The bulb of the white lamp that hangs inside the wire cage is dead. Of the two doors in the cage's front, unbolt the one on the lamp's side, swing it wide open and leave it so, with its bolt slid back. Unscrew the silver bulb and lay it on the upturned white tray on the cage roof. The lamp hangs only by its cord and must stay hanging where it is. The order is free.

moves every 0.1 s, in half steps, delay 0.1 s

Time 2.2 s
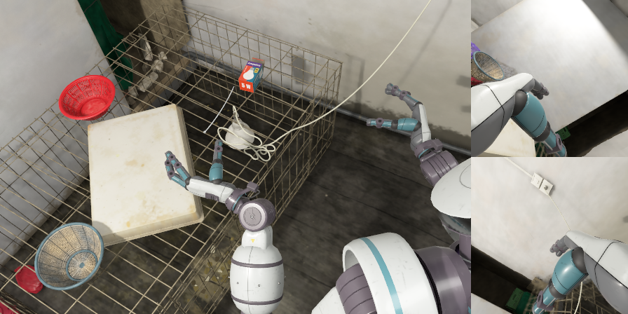C557 R587767458416499555555497584119t521486652i530630654m506630655e672838332 L447754418473490596596506527119t521513652i530370654m506370654e487822277

hold
Li499500500m500502500
Li497500500m500524498
Li494500500m500554482
L500500500i493500499m502566454
Lm503548449
Lm502521463
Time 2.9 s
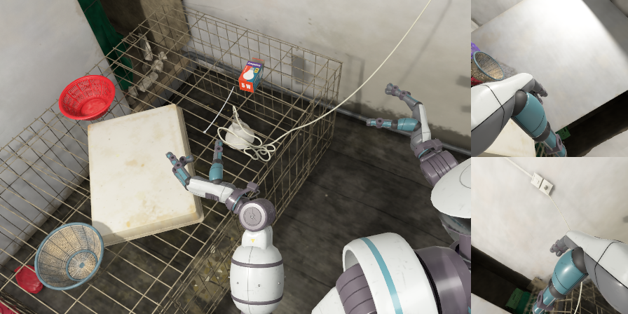C557 R587768458416499555555497584119t521486652i530630654m506630655e672838332 L447754418473490596596506527090t521514652i523373654m507435623e487822277

hold
Lm500502492
Lm500500494
Ri499500500m500498500
Ri497500500m500476498
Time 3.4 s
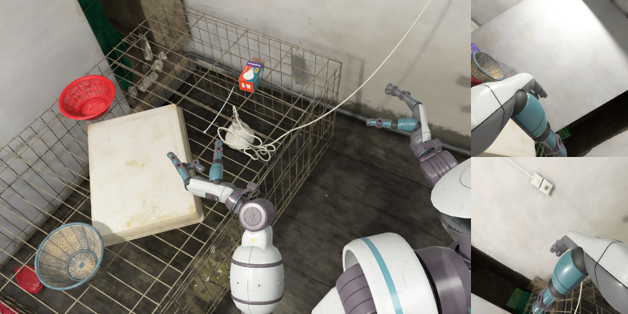C557 R587768458416499555555497584119t521486652i530630654m506630655e672838332 L447754418473490596596506527083t521514652i522375654m508446594e487822277

Ri494500500m501446482
Ri493500499m502434454
Rm502452449
Rm502479463
hold
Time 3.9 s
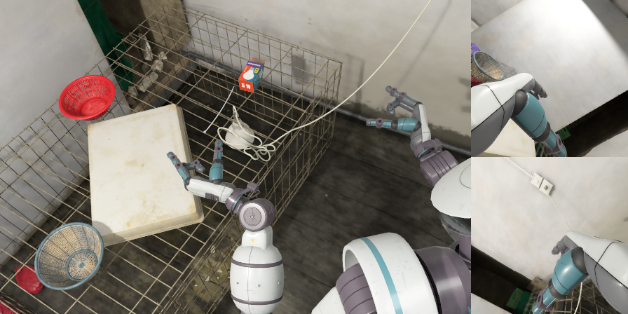C557 R587768458416499555555497584085t521486652i522626654m508557606e672838332 L447754418473490596596506527083t521514652i522375654m508445593e487822277

Rm501498492
Rm500500494
Rm500500496 Le518512506
Le547530518
Le565540526
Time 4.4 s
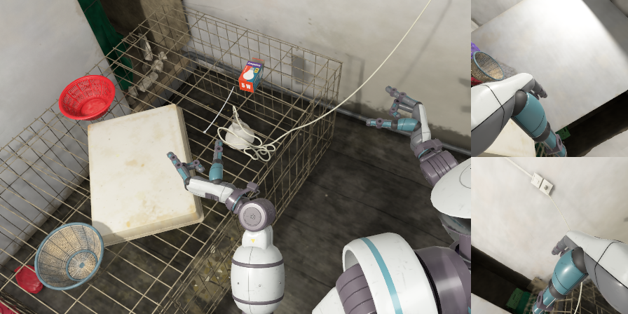C557 R587768458416499555555497584083t521486652i522625654m509554593e672838332 L447754418473490596596506527083t521514652i522375654m508445593e489823277

Le572540531
Le572536534
Le571534536
Le570530537
L500500500e570526537
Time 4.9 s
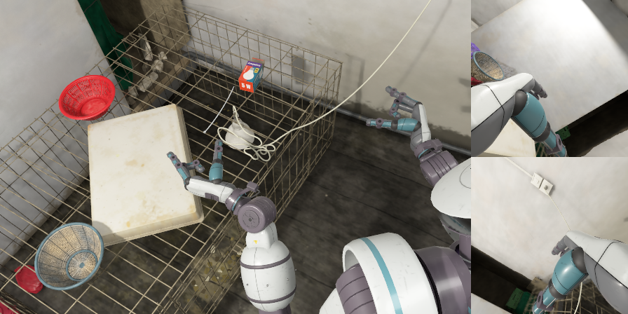C557 R587768458416499555555497584083t521486652i522625654m509554593e672838332 L447754418473491596596506527083t521514652i522375654m508445593e506832285

L500498500e570524540
Le569520542
Le566518542
Le564514541
Le563512542
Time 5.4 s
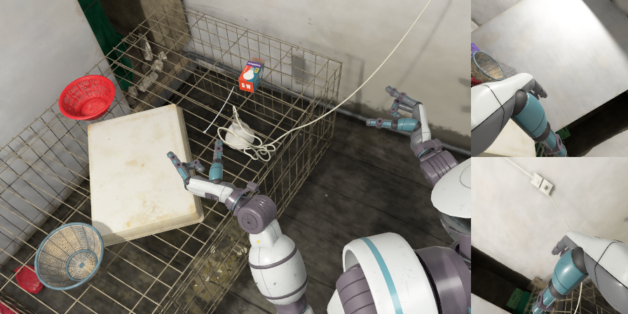C557 R587768458416499555555497584083t521486652i522625654m509554593e672838332 L447754418474491596596506527083t521514652i522375654m508445593e524838296

Le562510544
Le561506546
Le559504544
Le556502545
Le554500545
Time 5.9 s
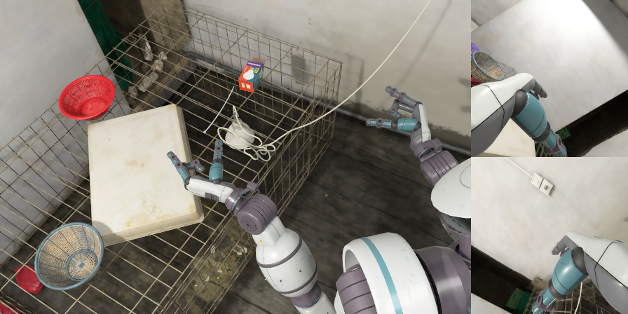C557 R587768458416499555555497584083t521486652i522625654m509554593e672838332 L447754418474491596596506527083t521514652i522375654m508445593e540840307

L500498500e552496544
Le552494544
Le551492546
Le549492544
Le546490545
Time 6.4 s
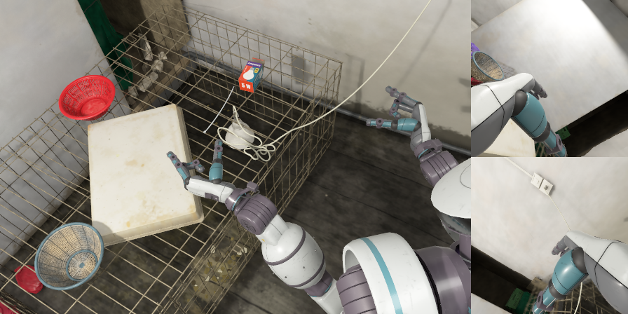C557 R587768458416499555555497584083t521486652i522625654m509554593e672838332 L447754418474491596596506527083t521514652i522375654m508445593e553839319

Le545488544
Le545486544
Le542484544
L498500499e541484546
Le539482544
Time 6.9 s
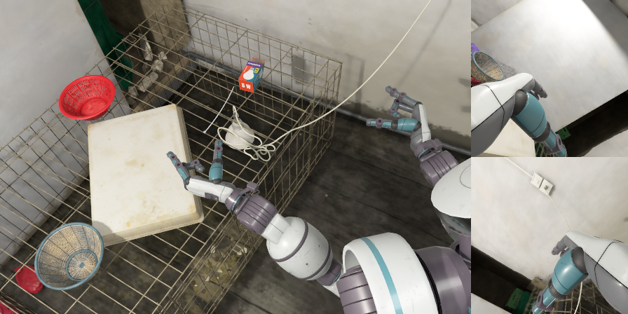C557 R587768458416499555555497584083t521486652i522625654m509554593e672838332 L447754418474491596596505527083t521514652i522375654m508445593e564836330

Le539480544
Rt500501500i499499500 Le536480542
R494504498498500499500t500504501i499495500 L501502498500504503500
R482506497496500495500t500507501i500493500 L501506496501510508500e455528436
R468510493493502490500t500509501i500493499e493500522 L501514488501518516500e408546366
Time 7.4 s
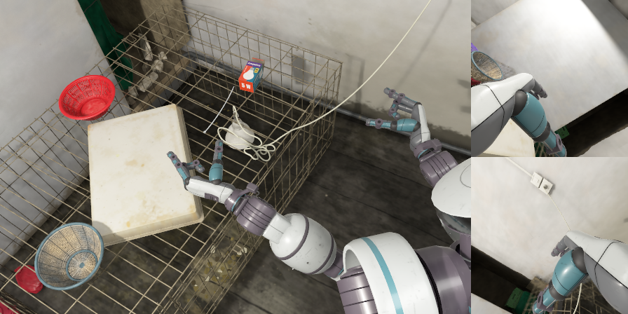C557 R586768458416500555555498584077t522489652i521619656m509554593e672838332 L448754417476490597597507525083t521514652i522375654m508446593e572832338

R456518489488502486500t500510501i500494499e500496540 L506522485500524520500e378546316
R450522490486500485500t500510500i500493499e490496540 L513526480499528522500e367526297
R446526489485500484500t500511500i500492500e478498539 L520530473499530524500e370502290
R441528486483500482500t500511500i500490500e486492555 L524532465498530529500e372474284
R436532482482498481500t500511500i500489500e486490562 L524536458499528532500e368448286
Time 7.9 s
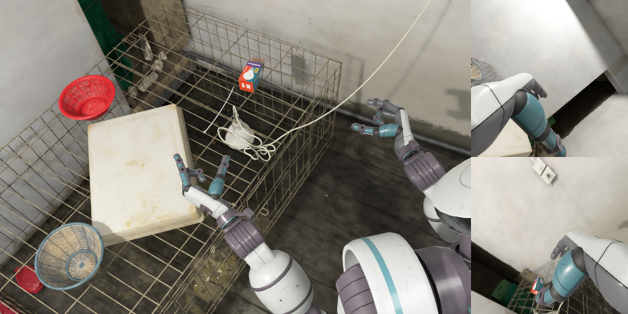C557 R573775455418517555556500583055t522505653i521607655m509554593e669838340 L452760412500488599596527504083t521514652i522375654m508446593e543840295

R432534481481498478500t500511500i500496500e486486572 L529538454500526533500e376426299
R427538478480496480500t500509500i500496500e478486573 L532540451502522534500
R424542475478496479500t500502500i500495500m500500499e478478586 L534542451504518538500
R416544472478496479500t501511499i502483498m500500497e472472594 L539544452506512542500
R413544469481498478500t499500500i500499500m499500500e465468594 L540546457507506540500
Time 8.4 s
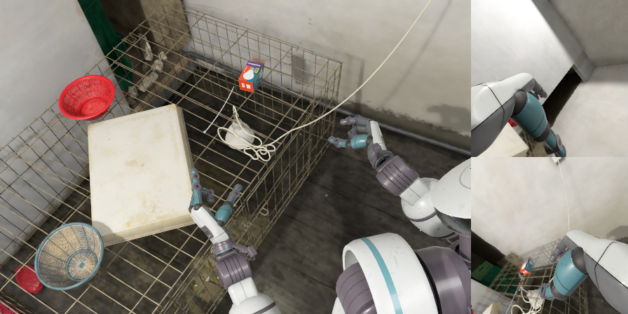C557 R554786449423540549555505583038t522517653i521597655m509554593e664835358 L461770400521491597581557488083t521514652i522375654m508446593e516823248

R411546465482498481500t499500500m500500501e447476570 L539544464510500537500
R411546465483498482500e428488536 L538540473512492537500
R409544464488496483500t500499500e417498507 L536538482514486535500
R412544464492498487500e420502493 L537534488512482531500
R415550463494500488500e427502488 L536534492511476528500
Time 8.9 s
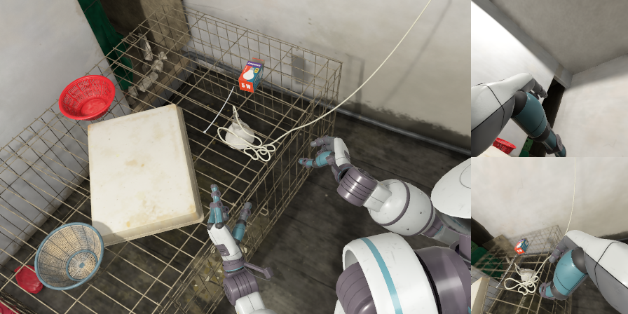C557 R530799440430558542555507583037t521519653i522597655m509554593e648830372 L471781392516489598558581500083t521514652i522375654m508446593e520818238

R418550466497500490500e438500483 L535528494511474526500
R426550469499498494500e452502481 L534522495509472522500
R439548474502498497500e466502482 L529518494505474516500e578520526
R456542482e478504486 L523514492504478511500e561512516
R470530487503498500500e490500497 L513508492504486508500e542506511
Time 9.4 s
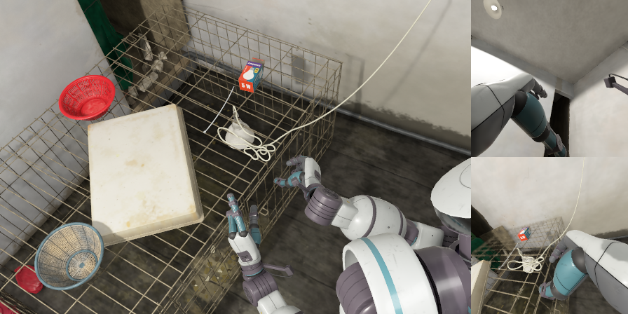C557 R511813432434563541555504583037t521519653i521597655m509554593e632830367 L478787390494483598539590518083t521514652i522375654m508446593e544826246

R480520493e499494512 L508506496501490506500e528504509
R490510497e502494514 L504502498
Re501496508
hold
hold
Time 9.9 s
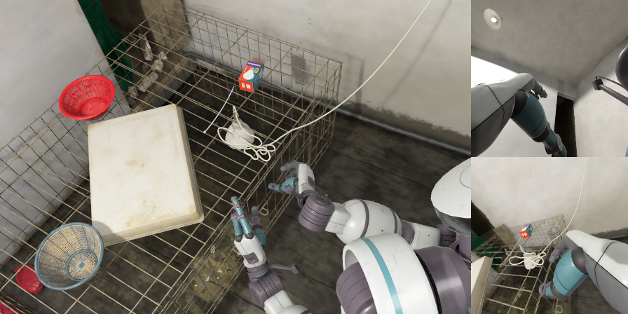C557 R507817430433562541555503584037t521519653i521597655m509554593e631829369 L479788389488482598534591521083t521514652i522375654m508446593e551827247

hold
R500502500 L500504500
R500510500e498510499 L500510500e498508499
R500520500e498520499 L500520500e495514496
R500528500e498530499 L500528500e492522494
R500534500e497538500 L500534500e492528494
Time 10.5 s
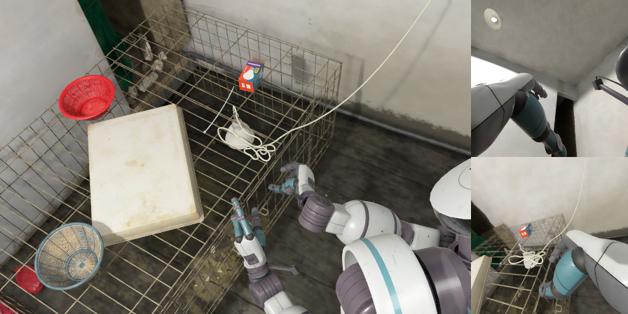C557 R507819430433562541555504584037t521519653i521597655m509554593e631832369 L479790389488482598534591521083t521514652i522375654m508446593e550828247

R500544500e498546499 L500542500e492534494
R500550500e500548497 L500550500e494536495
R500554500e501548496 L500556500e494536498
R500550500e500548500 L502548501e494536498
R500546500e497548500 L502544501e494536498
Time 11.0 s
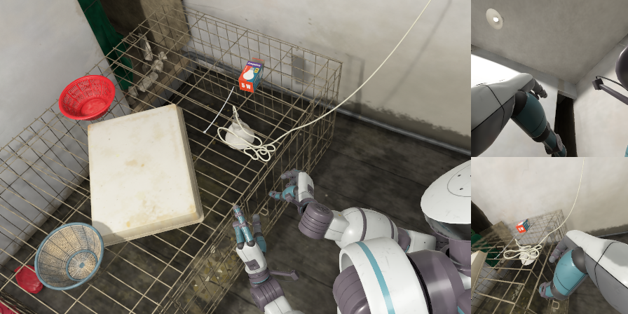C557 R507832430433562541555503584037t521519653i521597655m509554593e631843368 L479803389488482598534591521083t521514652i522375654m508446593e548837246

R502544501e497548500 L499544502e497536498
R502540501e496548502 L497540500e498536499
R500540500498500499500e495546506 L500540500e497536498
R500540500e496544512 L502540501e497536498
R500542500e501544518 L500542500e498536499
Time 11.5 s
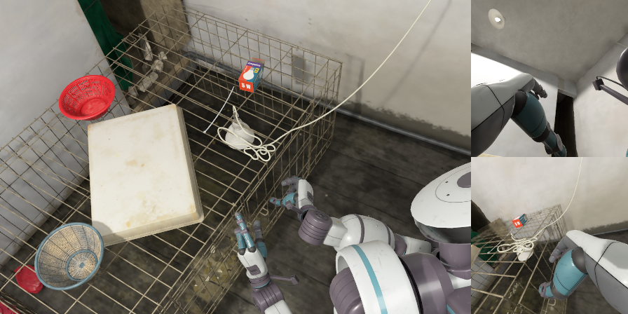C557 R507844430434563541555504584037t521519653i521597655m509554593e631856368 L479814389488482598535591521083t521514652i522375654m508446593e547847245

R500542500e502542524 L499540502e498536499
R500540500e502542524 L500540500e498536499
R499538502e500542523 L500538500500500500500e498536499
R499542502e500546517 L500540500e498536499
R500542500e497548510 L499540502e498536499
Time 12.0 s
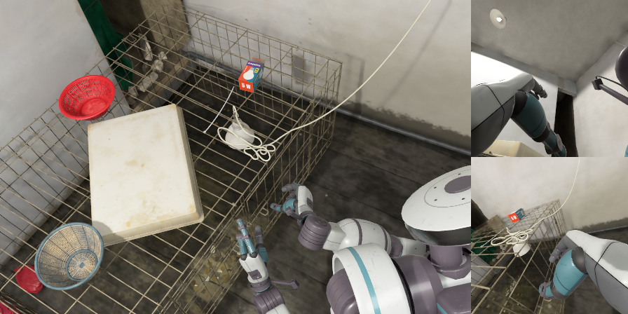C557 R507855430434563541555504584037t521519653i521597655m509554593e631868374 L479825389488482598535591521083t521514652i522375654m508446593e546856245

R500538500e497548508 L500540500e498536499
R500536500e496548505 L500540500e498536499
R500540500e498550503 L500542500e497536500
R500542500e498550503 L500540500e497536500
R500540500e496548505 L500540500e497536500
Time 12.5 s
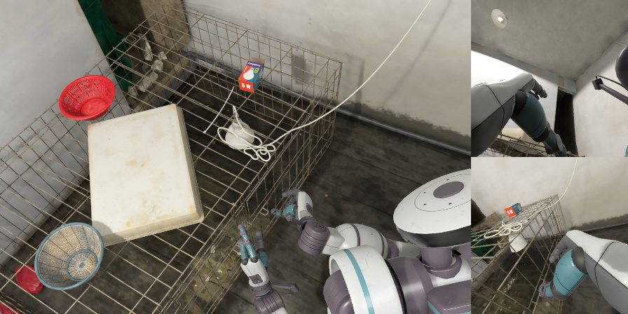C557 R507865430434563541555504584037t521519653i521597655m509554593e630881376 L479836389488482598534592521083t521514652i522375654m508446593e546866245

R500538500502500501500e496546505 L500538500e497534500
R499538502e496544505 L500538500e497534500
R499540502e498544503 L500540500e497532500
R500540500e499540504 L500542500e497532500
R500538500e500538503 L500540500e496530502
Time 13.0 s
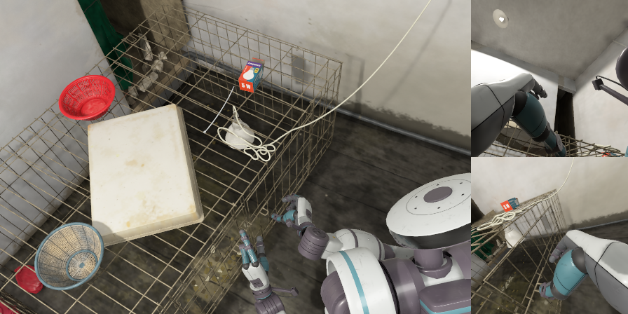C557 R507876431433562541555504584037t521519653i521597655m509554593e629893377 L479847389488482598534592521083t521514652i522375654m508446593e545875244

R502536501e500536503 L500538500e494528501
R500534500e500532503 L500534500e494526501
R500528500e502524504 L500526500e496520499
R500520500e502514501 L500518500502500501500e494512498
R500512500e503506500 L501512498e494504498
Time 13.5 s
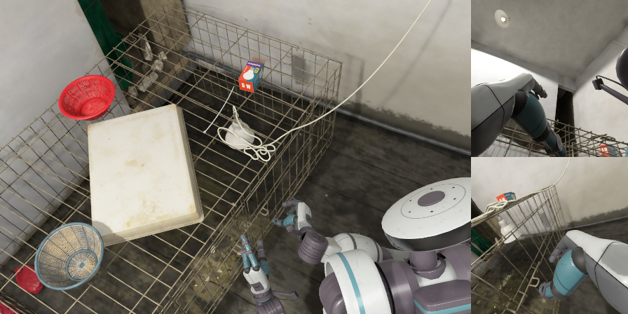C557 R507885431433562541555503584037t521519653i521597655m509554593e630902378 L479856389488482598534591521083t521514652i522375654m508446593e544882244

Le497500498
L500502500
hold
hold
R497502500t500501500
R478512506t500504500i500496500e486492515
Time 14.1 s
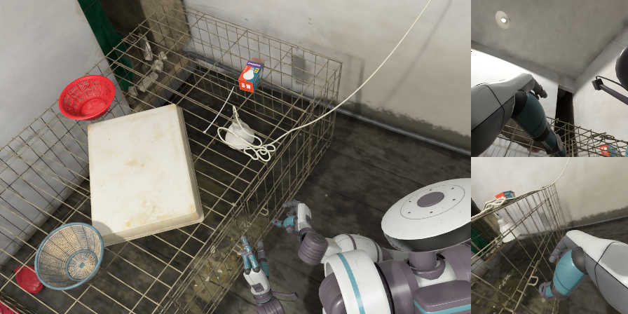C557 R507887431433562541555503584037t521519653i521597655m509554593e630903378 L479858389488481597534592522083t521514652i522375654m508446593e543883244

R458524513503502500500t500508500i500493500e475478546
R451532518t500510500i501490500e476468572
R458536523500500500500t500511500i501489500e482464577
R463534522t500510500i501489500e484464568
R468528519t500510500i501489500e486468555
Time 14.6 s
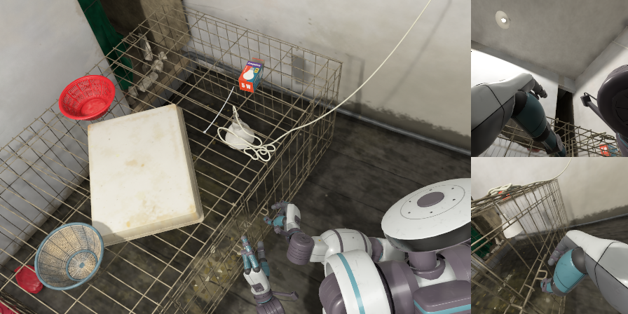C557 R497894435434562543556502583019t521531653i522585655m509554593e625897391 L479858389488481597534592522083t521514652i522375654m508446593e543883244

R476520515t500510500i501495500e488476539
R487514510t500500499i501494500e492484527
R494508505t501506498i501493498m500500499e498490516
Rt502512496i502486496m500499496
R500498500t502511497i502491497
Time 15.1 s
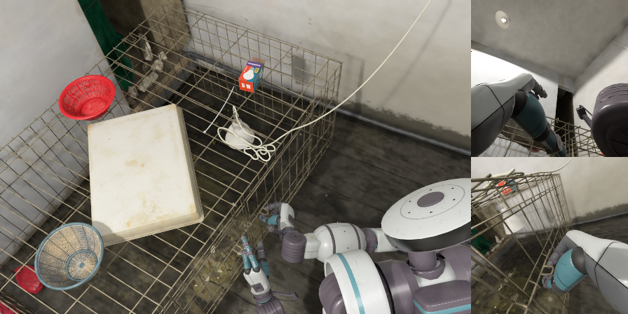C557 R492899438434562542555503583008t521537653i524576655m509554592e622891400 L479858389488481597534592522083t521514652i522375654m508446593e543883244

Rt501508498i501493498m500500496
Rm500500496
Rm500500496
Rt502507498m500500496
hold
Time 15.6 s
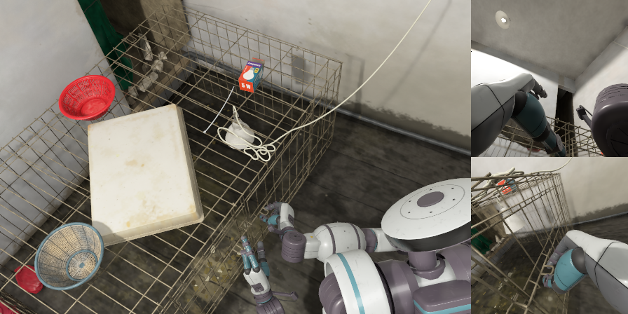C557 R492899438434562542555503583006t521539652i524575654m509554586e622891400 L479858389488481597534592522083t521514652i522375654m508446593e543882244

Rm500500496
hold
R501494498m500500496
hold
Rt503508499m500501498
R500494500
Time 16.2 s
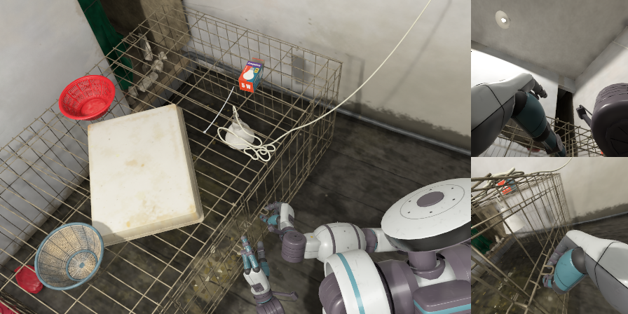C557 R492899438434562542555503583006t520539652i524576654m509554579e622891400 L479858389488481597534592522083t521514652i522375654m508446593e543882244

Rt503510498i501490497m500502499
Rt503509498i501491498
R505494504t504512497i502488497
R512494514t504514496i502486496
R517494520t505516495i503484494
R517494520t505518494i503483493
R514494518t505519494i503482493
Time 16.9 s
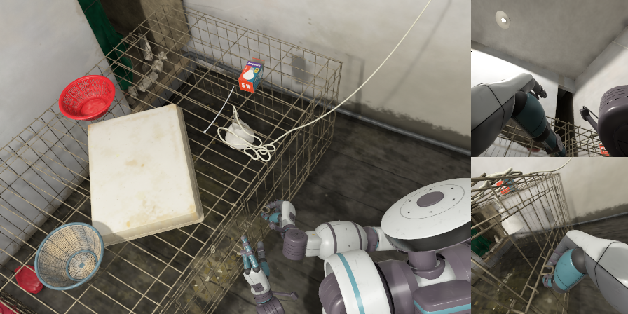C557 R494899441434562542555503583006t521539653i524575655m509556578e624891401 L479858389488481598534592522083t521514652i522375654m508446593e543882244

R512494514
R511492506500498500500e513496512
R517492498500496500500
R530492490500492497500
R548492483498486496500
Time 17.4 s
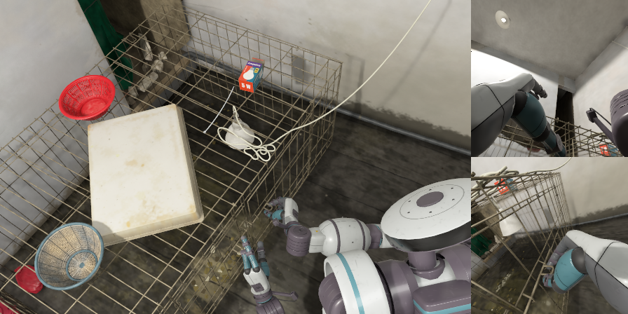C557 R497899443433562541554503584005t520539653i524573654m509556578e628891403 L479858389488481598534591522083t521514652i522375654m508446593e543883244

R567492478496480495500i502485495e587496521
R586492472496474492500e613488530
R600492473496468492500e633480530
R607492478496466492500e642472527
R608494483496468492500e644460528
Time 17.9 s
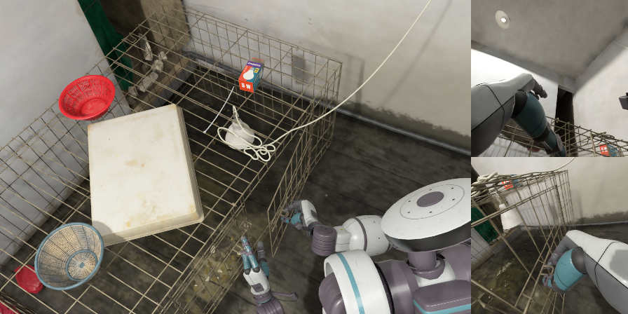C557 R515899435431568525537503593005t520539653i524572654m509556578e652890407 L479858389488481598534592522083t521514652i522375654m508446593e543882244

R608494489496468492500e646448525
R609494495497466490500e648434523
R609494502497466490500e650422520
R608494509496468492500t506519494i502488496e648410516
R611494516498468493500e644398508
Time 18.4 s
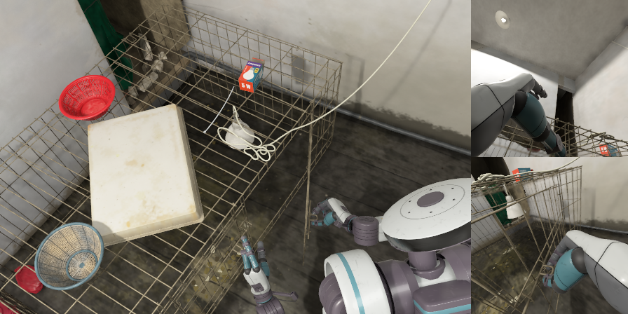C557 R542899430433574504508502600004t521539653i524571653m509556578e689876413 L479858389488481598534592522083t521514652i522375654m508446593e543882244

R610494520499466492500e642386504
R610494527499466492500e631380496
R606494535498468493500e616376492
R603494540499468494500e603374490
R601494546499466494500e587376488
